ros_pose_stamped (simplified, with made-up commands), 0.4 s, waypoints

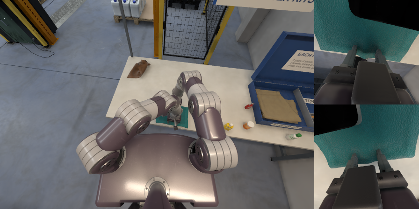R 469 -139 818, -1 0 -100, 16 99 0, 58. L 342 -122 819, 1 -1 -100, -16 -99 0, 57. Base. Head 0 62. Camera 5 -1 1751, 47 0 -88, 0 -100 0
right_pose: {position: {x: 0.4694, y: -0.1395, z: 0.8185}, orientation: {x: -0.081, y: -0.997, z: 0.001, w: 0.003}}
right_gripper: {position: 0.0579}
left_pose: {position: {x: 0.3417, y: -0.1223, z: 0.8194}, orientation: {x: 0.997, y: -0.083, z: 0.006, w: 0.003}}
left_gripper: {position: 0.0568}
base: {forward: 0.0000, left: 0.0000, turn_left: 0.000}
head: {pan: -0.001, tilt: 1.084}

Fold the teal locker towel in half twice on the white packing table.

right_pose: {position: {x: 0.4689, y: -0.1398, z: 0.8146}, orientation: {x: -0.077, y: -0.997, z: -0.001, w: 0.000}}
right_gripper: {position: 0.0518}
left_pose: {position: {x: 0.3415, y: -0.1225, z: 0.8173}, orientation: {x: 0.997, y: -0.078, z: 0.006, w: 0.004}}
left_gripper: {position: 0.0528}
base: {forward: 0.0005, left: 0.0001, turn_left: 0.000}
